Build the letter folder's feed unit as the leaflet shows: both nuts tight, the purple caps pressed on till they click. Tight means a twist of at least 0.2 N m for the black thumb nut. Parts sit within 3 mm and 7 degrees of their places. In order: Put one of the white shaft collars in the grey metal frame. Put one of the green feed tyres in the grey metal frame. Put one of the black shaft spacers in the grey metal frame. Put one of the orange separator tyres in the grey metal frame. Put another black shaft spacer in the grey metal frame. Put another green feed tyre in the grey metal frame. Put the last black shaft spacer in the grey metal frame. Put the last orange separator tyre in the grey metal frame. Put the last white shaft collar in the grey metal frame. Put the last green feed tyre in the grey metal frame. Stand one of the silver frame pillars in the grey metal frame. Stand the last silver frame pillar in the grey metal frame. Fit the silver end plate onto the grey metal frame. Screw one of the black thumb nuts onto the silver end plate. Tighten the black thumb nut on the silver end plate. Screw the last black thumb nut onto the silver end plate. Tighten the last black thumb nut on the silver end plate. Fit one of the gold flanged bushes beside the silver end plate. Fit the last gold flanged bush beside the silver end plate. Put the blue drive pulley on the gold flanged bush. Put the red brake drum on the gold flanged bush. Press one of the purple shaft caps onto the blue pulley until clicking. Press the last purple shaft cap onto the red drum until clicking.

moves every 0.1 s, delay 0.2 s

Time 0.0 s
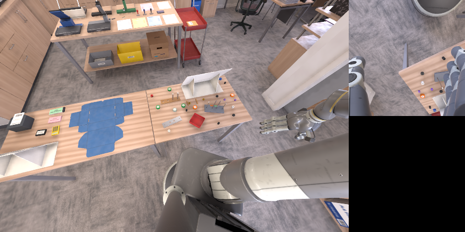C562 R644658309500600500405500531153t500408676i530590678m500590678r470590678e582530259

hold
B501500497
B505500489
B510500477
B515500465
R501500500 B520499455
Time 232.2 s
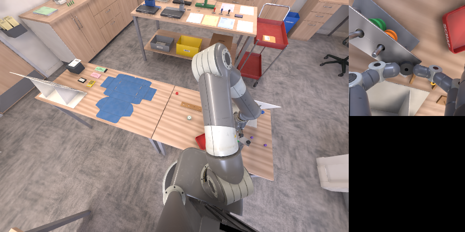C562 R595704331499600500401499487023t500475657i530615665m500521659r470617663e527563329

R500500500500448500500
R501500500500449500500e523482488
R501500499500449500500i500501499r500501499
R501499499500449500500i500505496m500501500r500504497
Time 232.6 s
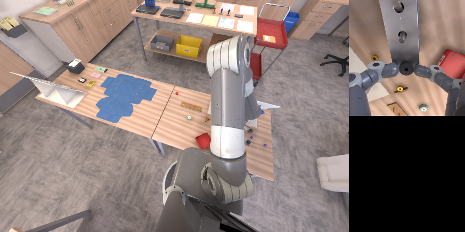C562 R595704331499600500440500420025t500474657i530615665m500522659r470617663e537556324

R501499500500449500500
R500500500500456500500i500508493m500498501r500506495
R500500500500493500500t500504499i500504496m500495499r500502498
R499500500500533500500t500510496i500499500m500486494r500497502
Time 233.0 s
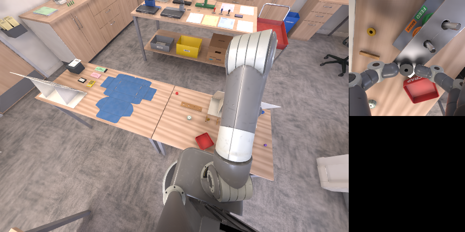C562 R595704331500600500511500401025t500474657i530621661m500523659r470622660e546550319

R498500500500550500500t500502500i500503497m500498499r500501499
R499500500500552500500t500505498i500503498m500492496r500497502
R499500500500552500500t500509496i500500499m500485493r500492506
R499500501500551500500i500495504r500492506
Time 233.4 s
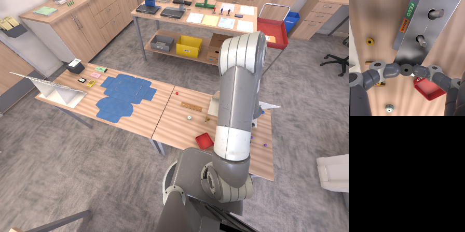C562 R595704331499600500442499419019t500477657i530620662m500519658r470620661e538555324

R499500501500551500500t500509496i500492506m500486494r500492506
R500500501500551500500t500506498i500495504m500490496
R500500501500551499500t500502499i500501499m500497499r500501499e482517508
R500500502500543499500t500499500i500505496m500500499r500504497
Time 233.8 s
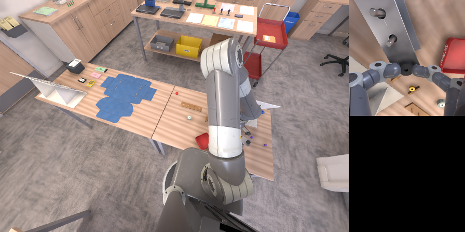C562 R595704331499600500401499485018t500477657i530613667m500519659r470611667e528562328

R500500501500506500500t500498499m500502499
R500501500500468500500t500497499r500503498
R501501499500451500500t500498500
R501500499499448500500t500499500
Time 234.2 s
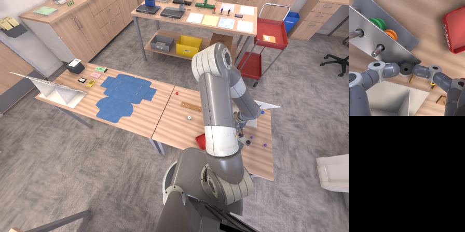C562 R594704331500600501403500478024t500474656i530617663m500521658r470616664e527563329

R500499500500449500500
R500499500500449500500
R501500499500449500500
R501500499500449500500
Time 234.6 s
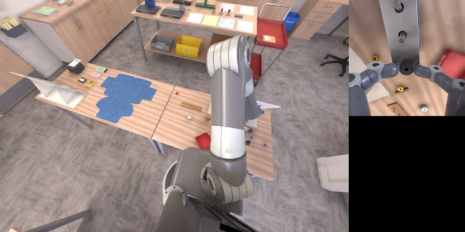C562 R595704331500600500448500414025t500474657i530618663m500522658r470616663e536556324

R501500500500449500500t500501500
R501500500500453500500
R500499500500471500500t500500501i500502498m500501501r500503498
Ri500503498
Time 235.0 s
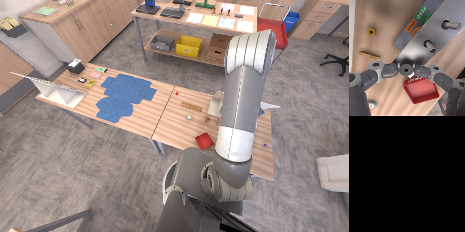C562 R595704331500600500513500401024t500474656i530618663m500522658r470616663e546550319

Rr500502498
hold
R501501500500504500500t500504501i500504496m500498501r500506495
R500501500500522500500t500506498i500502498m500492497r500503498
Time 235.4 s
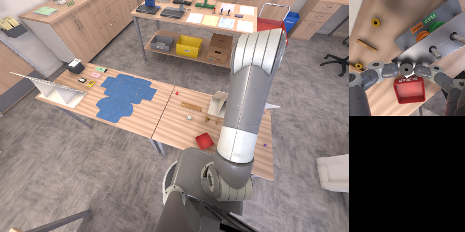C562 R595704331500600500521500402025t500474657i530621660m500522659r470619661e547549318

R499500500500541500500t500512495i500498502m500482491r500495504
R499500500500550500500t500514492i500492506m500479487
R499500500500552500500t500511494m500483491r500492506
R499499500500551500500t500510496i500492506m500485493r500492506
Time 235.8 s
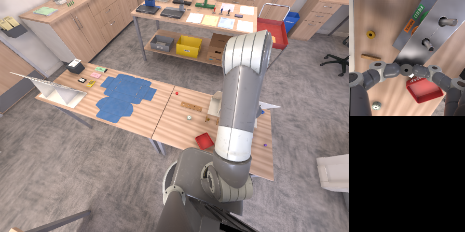C562 R595704331500600500469500405018t500478657i530620661m500519658r470618663e540553322

R499499500500550500500t500508497i500492505m500487495r500492505
R499500501500551500500t500507497i500492505m500489495r500492505
R500500501500551500500t500505498i500495503m500493497
R500500501500551500500t500502499i500502499m500497499r500502499e482516508
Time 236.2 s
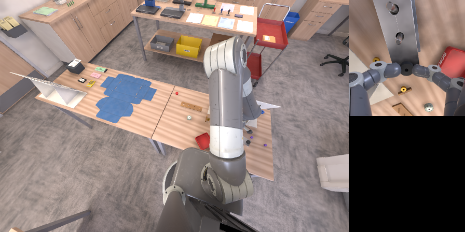C562 R595704331500600500410500456018t500478657i530609669m500519659r470608669e530561328

R500500501500544500500t500499500i500506497m500500499r500505497
R500500501500507500500t500498500i500505497m500501500
R500500500500468500500t500497499m500502499
R500500499500451500500t500498500
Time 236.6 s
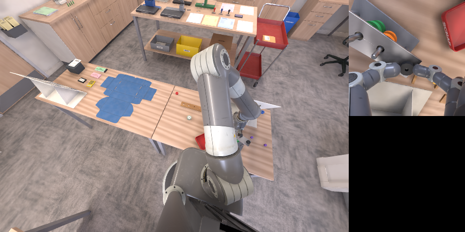C562 R595704331500600500400500505022t500476658i530613667m500521659r470611668e525565330

R500500499500448500500
R500500500500448500500t500499500
R501500500500448500500
R501499499500449500500i500506496m500501501r500506495
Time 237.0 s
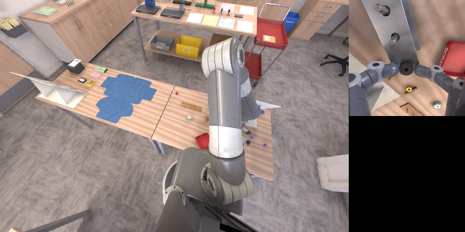C562 R595704331499600500433500426025t500474657i530613666m500522659r470612667e534558326

R501499499500450500500i500508494r500509493
R501500500500449500500m500501501
R501500500500456500500t500504501i500506495m500497501r500508493
R500500500500493500500t500504499i500504496m500494498r500504497
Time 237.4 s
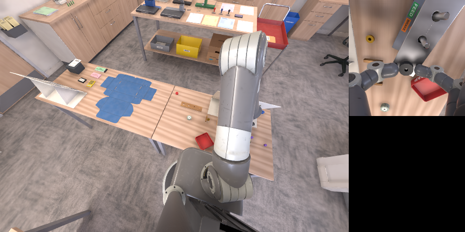C562 R595704331500600500496500400026t500474657i530619662m500523660r470619661e544552321

R499500500500533500500t500503500i500505496m500497500r500504497
R498500500500550500500t500503498i500502498m500494497r500499501
R499500500500552500500t500507497i500499501m500489495r500493506
R500500500500551500500t500510496i500494505m500485492
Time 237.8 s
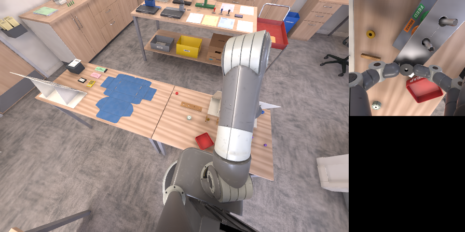C562 R595704331499600500469500405021t500476657i530621660m500520660r470624657e540554322

R500500500500551500500t500508496i500492506m500487493r500492506
R500500500500551500500t500508497i500492506m500488495r500492506e481515509
R500500500500551500500t500505498i500496503m500492497r500495504
R500499500500551500500t500502499i500502498m500497499r500502499
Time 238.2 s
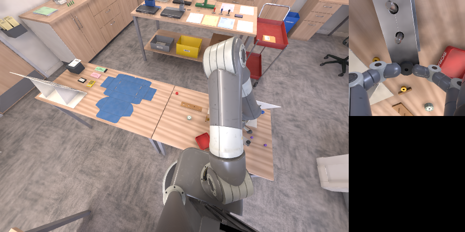C562 R595704331499600500410500456019t500478657i530613667m500519659r470614665e530561327

R500500501500543500500t500499500i500505496m500500499r500505496
R500500500500506500500t500498500m500502500
R500500500500468500500t500498500i500502499
R500500499500451500500m500501500
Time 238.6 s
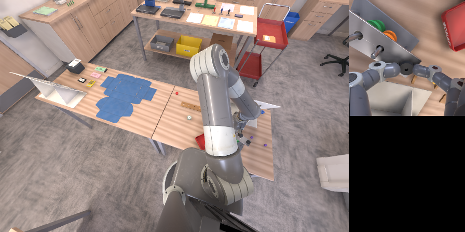C562 R595704331500600501400500497023t500476657i530616664m500521660r470617663e525566330

R500500499500448500500t500499500i500501500
R500500500500449500500m500500499
R501500500500449500500t500499499
R501499500500449500500
